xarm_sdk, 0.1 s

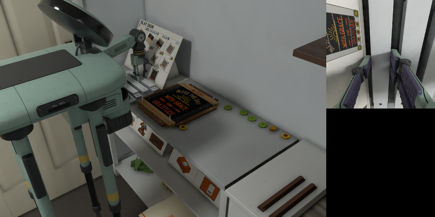R 602 416 25, 0 0 -100, -100 0 0, 35. Base. Camera -187 -972 848, 46 70 -55, 81 -58 -5
arm.set_servo_cartesian([601.6, 415.5, 24.9, 179.9, 0.1, -90.2])
arm.set_gripper_position(251)
base.move(0.0, 0.0, 0.0)

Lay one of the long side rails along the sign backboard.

arm.set_servo_cartesian([601.6, 415.5, 30.4, 179.9, 0.0, -90.2])
arm.set_gripper_position(197)
